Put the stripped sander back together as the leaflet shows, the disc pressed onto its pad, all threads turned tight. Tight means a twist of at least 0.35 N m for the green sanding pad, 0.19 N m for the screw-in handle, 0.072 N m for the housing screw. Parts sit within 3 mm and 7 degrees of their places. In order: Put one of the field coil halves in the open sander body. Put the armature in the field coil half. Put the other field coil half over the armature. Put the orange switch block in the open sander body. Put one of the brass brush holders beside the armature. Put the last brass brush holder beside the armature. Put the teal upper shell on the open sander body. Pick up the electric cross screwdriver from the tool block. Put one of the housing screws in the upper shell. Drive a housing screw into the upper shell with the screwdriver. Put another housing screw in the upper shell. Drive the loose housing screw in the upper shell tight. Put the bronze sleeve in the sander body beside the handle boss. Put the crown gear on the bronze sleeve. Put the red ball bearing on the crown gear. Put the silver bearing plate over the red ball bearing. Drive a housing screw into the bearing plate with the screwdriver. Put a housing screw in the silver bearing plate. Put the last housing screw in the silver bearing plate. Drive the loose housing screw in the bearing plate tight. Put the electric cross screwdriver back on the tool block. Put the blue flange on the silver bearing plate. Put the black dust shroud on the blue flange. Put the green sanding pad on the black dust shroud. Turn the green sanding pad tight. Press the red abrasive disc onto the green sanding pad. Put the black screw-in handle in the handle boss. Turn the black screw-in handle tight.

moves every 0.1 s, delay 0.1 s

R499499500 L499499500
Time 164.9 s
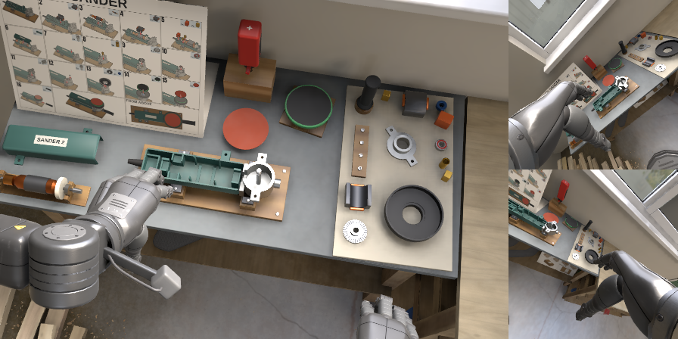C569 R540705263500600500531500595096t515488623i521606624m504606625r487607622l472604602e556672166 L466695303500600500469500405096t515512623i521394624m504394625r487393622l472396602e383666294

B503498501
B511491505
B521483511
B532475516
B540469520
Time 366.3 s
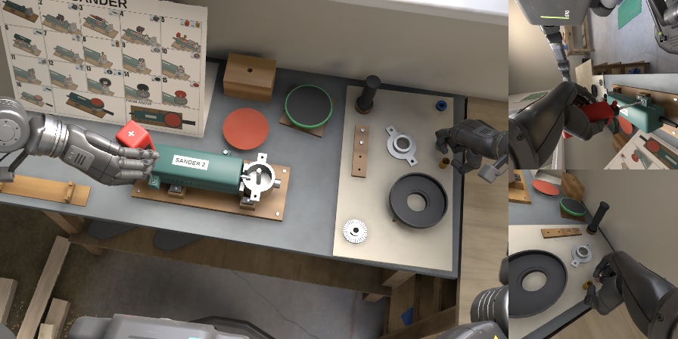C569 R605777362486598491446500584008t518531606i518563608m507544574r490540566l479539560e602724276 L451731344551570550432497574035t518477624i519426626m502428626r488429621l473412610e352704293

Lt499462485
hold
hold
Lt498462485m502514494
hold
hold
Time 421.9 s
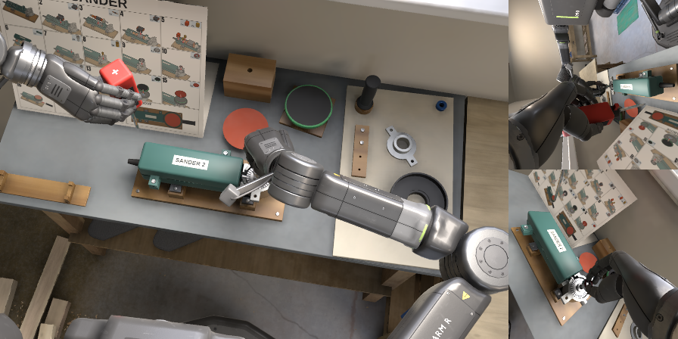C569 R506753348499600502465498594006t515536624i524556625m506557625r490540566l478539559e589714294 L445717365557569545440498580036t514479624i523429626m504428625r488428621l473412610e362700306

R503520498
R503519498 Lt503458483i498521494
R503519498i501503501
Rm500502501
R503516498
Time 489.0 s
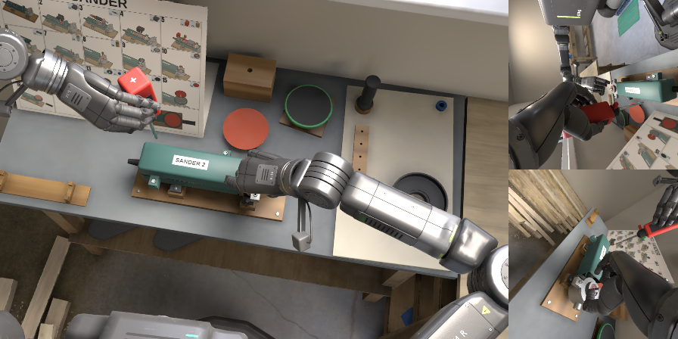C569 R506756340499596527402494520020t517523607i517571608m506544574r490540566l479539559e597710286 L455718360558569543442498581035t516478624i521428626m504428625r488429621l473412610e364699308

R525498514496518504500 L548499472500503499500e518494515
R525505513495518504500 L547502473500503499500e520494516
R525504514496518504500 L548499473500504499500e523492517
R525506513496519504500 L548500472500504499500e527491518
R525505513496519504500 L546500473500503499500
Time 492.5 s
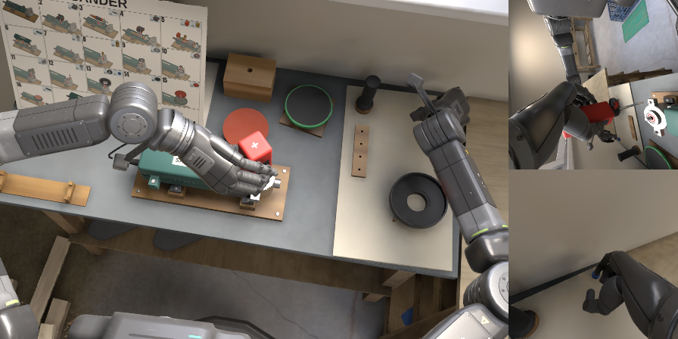C569 R598774392481590540586496550020t517523607i517571608m506544574r490540566l479539559e598722282 L501721335563569537450499587035t516478624i521428626m504428625r488429621l473412610e386692323

R523505512504518504500
R518509509503514504500
R508511504501508502500
R502509500
R499504499
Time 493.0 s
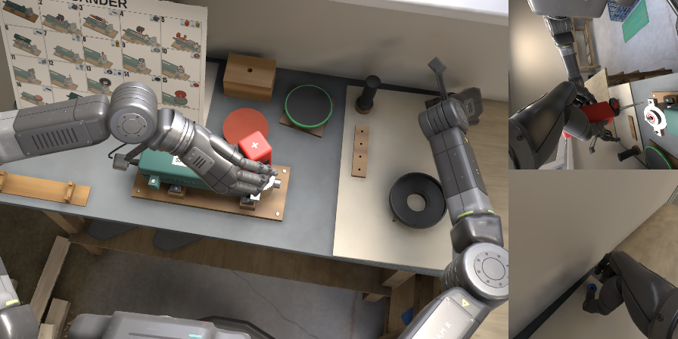C569 R608779398487587548597501526020t517523607i517571608m506544574r490540566l479539559e591725290 L501722336563569537450499587035t516478624i521428626m504428625r488429621l473412610e386692323

hold
hold
hold
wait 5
R498497499
hold
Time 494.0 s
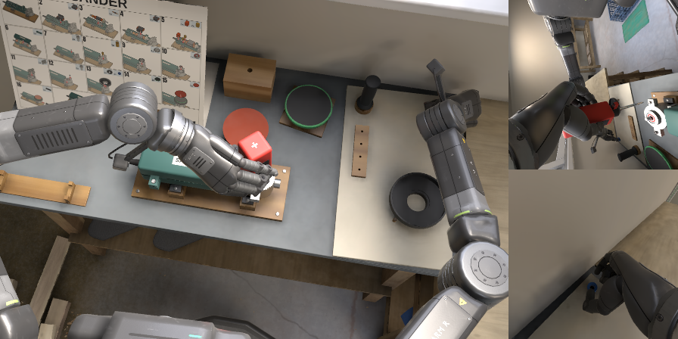C569 R608780398487587548597500525020t517523607i517571608m506544574r490540566l479539559e591726290 L501721335563569537450499587035t516478624i521428626m504428625r488429621l473412610e386692323

hold
hold
L499502499501501501500
L499504500502501503500
L499505500502500502500
L500503499
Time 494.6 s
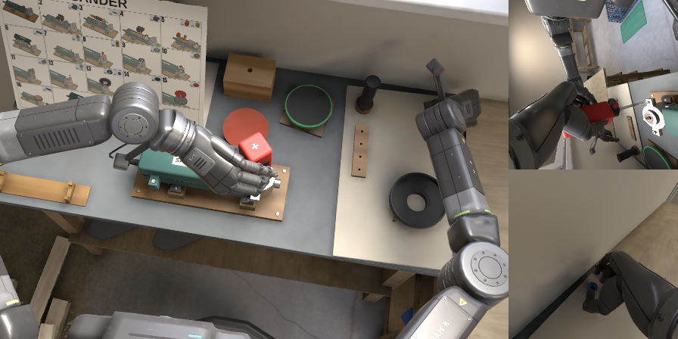C569 R608780398487587548597500525020t517523607i517571608m506544574r490540566l479539559e591726290 L501723336561570537451497587035t516478624i521428626m504428625r488429621l473412610e387692323

L499502498
hold
hold
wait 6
L498499500
L498501500
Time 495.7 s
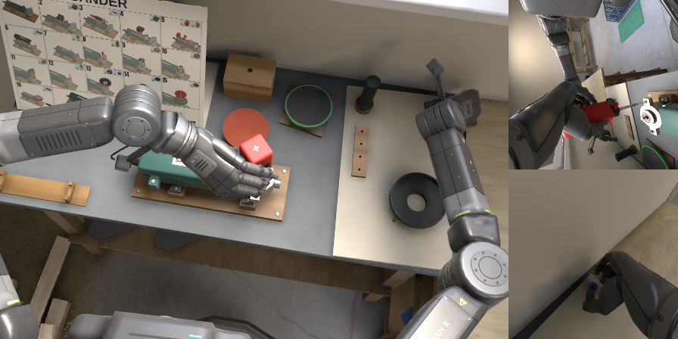C569 R608780398487587548597500525020t517523607i517571608m506544574r490540566l479539559e591726290 L501724336561569538451496587035t516478624i521428626m504428625r488429621l473412610e387693323

L499502499
L499503498
L499503499
L498504499
L499505499
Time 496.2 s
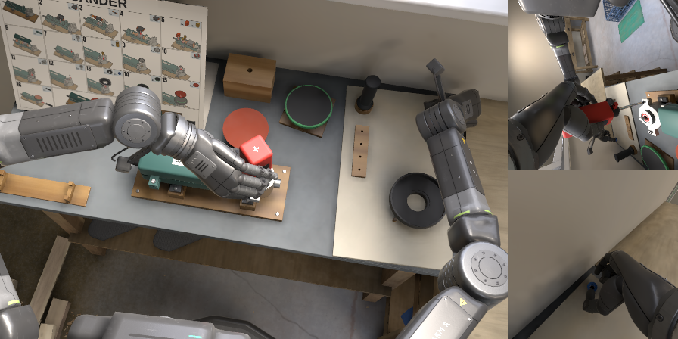C569 R608780398487587548597500525020t517523607i517571608m506544574r490540566l479539559e591726290 L501726336562569538451497587035t515478624i521428625m503428625r488429621l473412610e387694323

R499499500 L499505500500500501500
L499505500
hold
hold
hold
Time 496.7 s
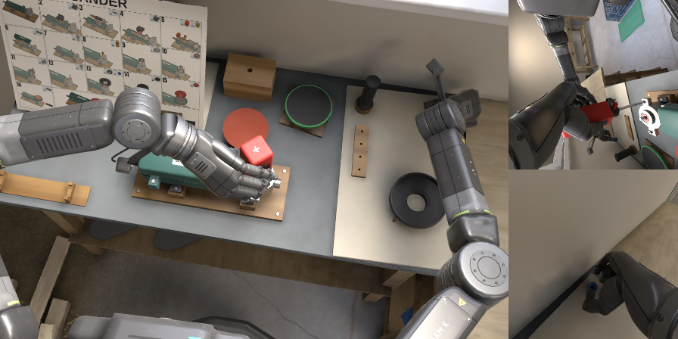C569 R608780398487587548597500525020t517523607i517571608m506544574r490540566l479539559e590726290 L501726336562569538451497587035t515478624i521427625m503428625r487428621l473412610e387694323

hold
L499505500
hold
L499506499
hold
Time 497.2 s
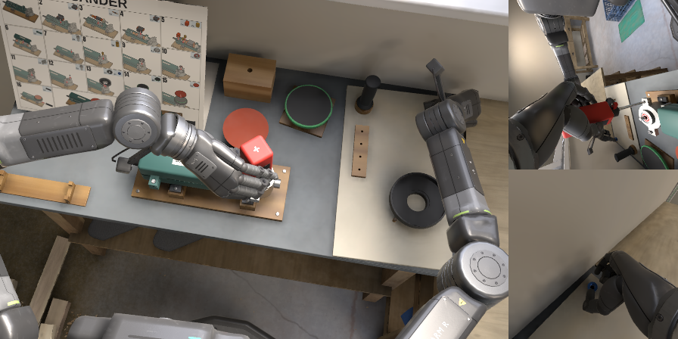C569 R608780398487587548597500525020t517523607i517571608m506544574r490540566l479539559e590726290 L501726336562569538450497587035t515478624i521427625m503428625r487428621l473412610e387694323

hold
L498505500
hold
hold
L499505500
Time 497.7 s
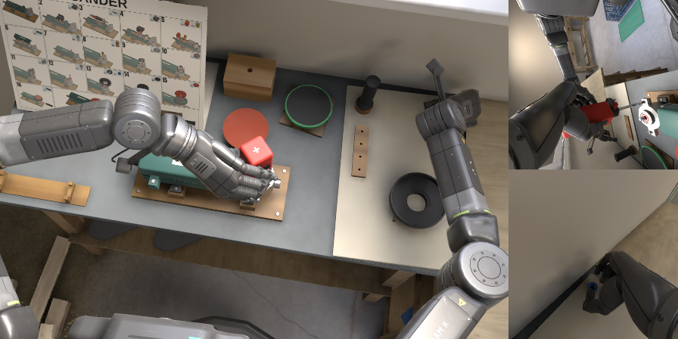C569 R608780398487587548597500525020t517523607i517571608m506544574r490540566l479539559e590726290 L501726336562569538451497587035t514478624i521427625m503428625r487428621l473412610e387694323

hold
hold
Lt504459483i500525492m501513496
L498506499
hold
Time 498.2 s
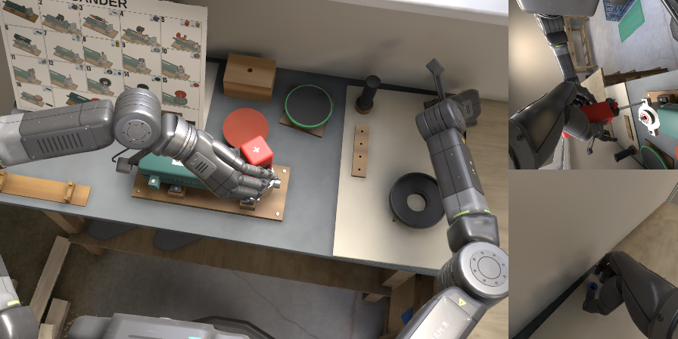C569 R608780398487587548597500525020t517523607i517571608m506544574r490540566l479539559e590726290 L501726336562569538450497587035t515478624i521428625m503428625r487428621l473412610e387694324

hold
L499506500
hold
hold
hold
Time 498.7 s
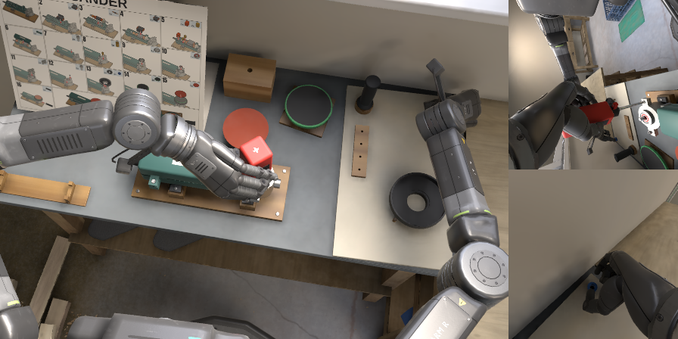C569 R608780398487587548597500525020t517523607i517571608m506544574r490540566l479539559e590726290 L501727336562569538450497587035t515478624i522428625m503428625r488428621l473412610e387695323

hold
hold
hold
hold
Le501497500
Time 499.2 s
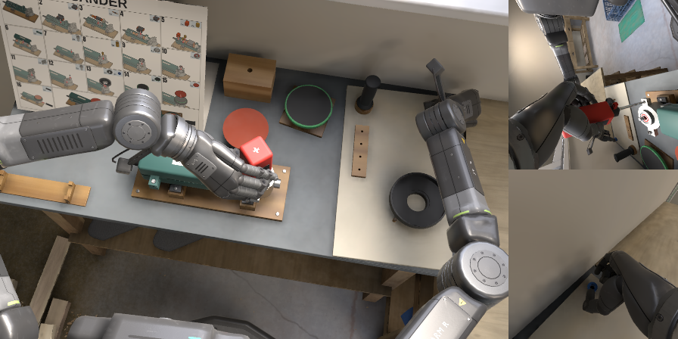C569 R608780398487587548597500525020t517523607i517571608m506544574r490540566l479539559e590726290 L501727336562569538450497587035t515478624i522428625m503428625r488428621l473412610e387695323

hold
hold
hold
hold
hold
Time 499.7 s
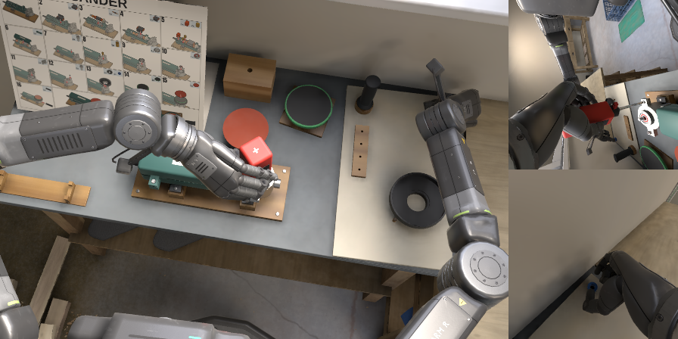C569 R608780398487587548597500525020t517523607i517571608m506544574r490540566l479539559e591726290 L501727336562569538450497587035t515478624i522428625m503428625r488428621l473412610e387694323

hold
hold
hold
L498505499
hold
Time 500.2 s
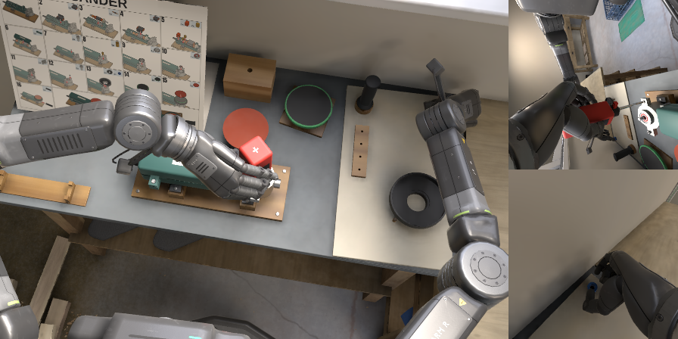C569 R608780398487587548597500525020t517523607i517571608m506544574r490540566l479539559e591726290 L501727336562569539450496586035t517478624i522427626m503428625r488429621l473412610e387693323

hold
Lt500461484i499528491m501514495r501506499
hold
hold
hold
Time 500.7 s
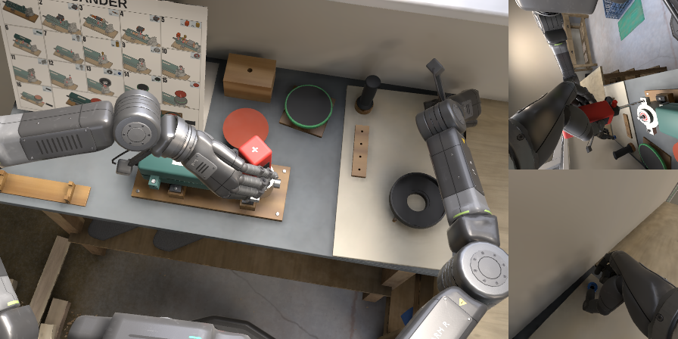C569 R608780398487587548597500525020t517523607i517571608m506544574r490540566l479539559e591726290 L501727336561569540449496586035t519476623i521425626m503427626r488429621l473412610e387693323

Lt499462485
hold
hold
Lt498462485
hold
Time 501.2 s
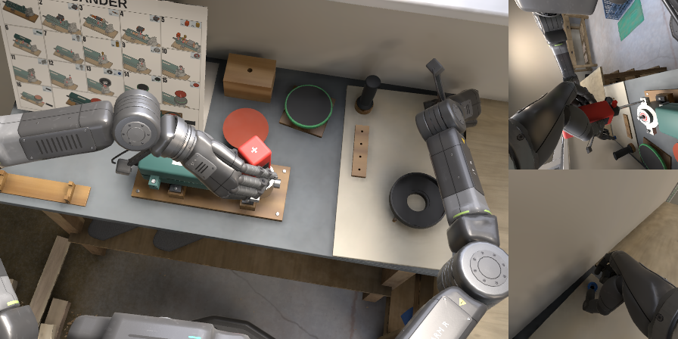C569 R608780398487587548597500525020t517523607i517571608m506544574r490540566l479539559e591726290 L501727336561569539449496586035t518477623i521425626m503427626r488429621l473412610e387693323

hold
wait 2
L500502498499500501500
L500500498499499501500t497462485r501506498
L500497498500498500500
L500495497500498500500
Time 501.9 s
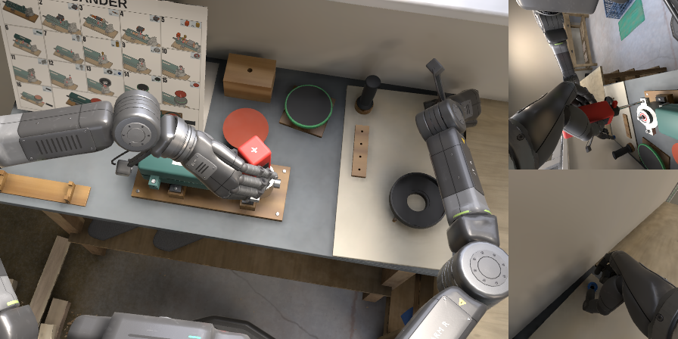C569 R608780398487587548597500525020t517523607i517571608m506544574r490540566l479539559e591726290 L501727336560569540448496585035t518477624i521426626m503428626r488429621l473412610e386692323

L500493497500497500500
L500490497500497500500
L499488497500497499500t496460484i499526492r500505499
L498490497500497500500
L499491499500497500500
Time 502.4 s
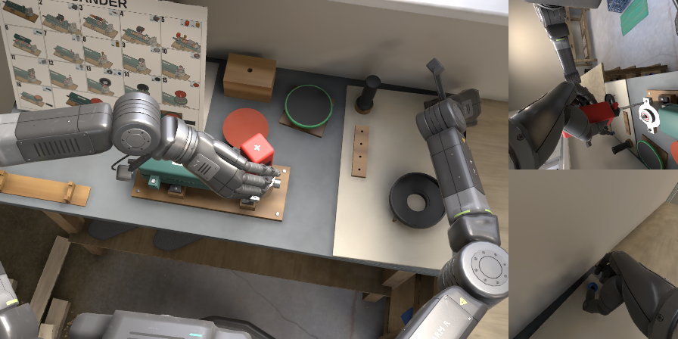C569 R608780398487587548597500525020t517523607i517571608m506544574r490540566l479539559e591726290 L502724336558569543443496582036t514478624i521428625m504428625r488428621l473412610e386689322

L500487501t502459483i499523493
L500479507500501500500e503494500
L501475516500503500500e509495503
L504483530500505500500
L506495541500507500500t504458483l499500500
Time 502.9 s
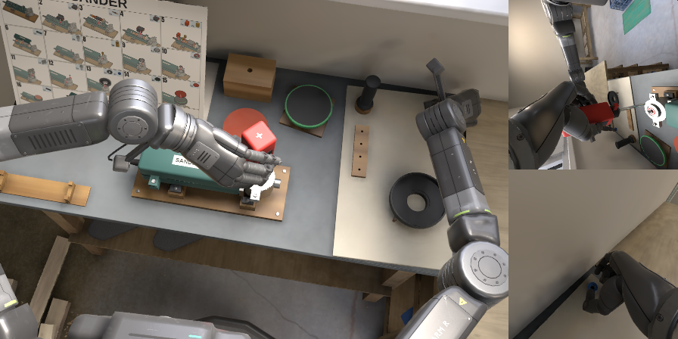C569 R608780398487587548597500525020t517523607i517571608m506544574r490540566l479539559e590726290 L502715340557570543443496582036t513479624i521428625m504428625r488428621l473412610e390687323

L505507541500507499500
L504513531501505499500e517515510
L501514516501503500500
L499510504
L498506498
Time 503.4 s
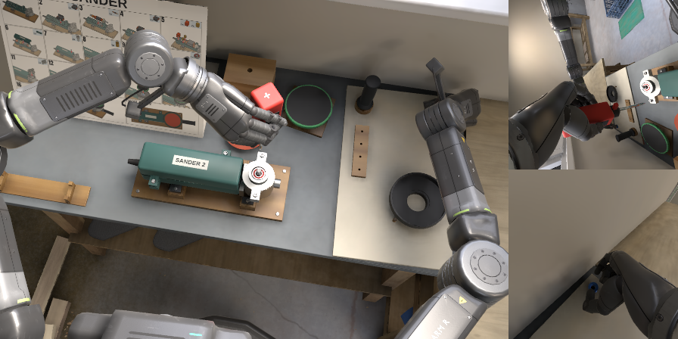C569 R608780399487587548597500525020t517523607i517571608m506544574r490540566l479539559e591725290 L505719356561570537451497587036t514479624i521428625m504428625r488428621l472414610e397693328

hold
hold
Lt504458483l499497499
hold
Ll500498499
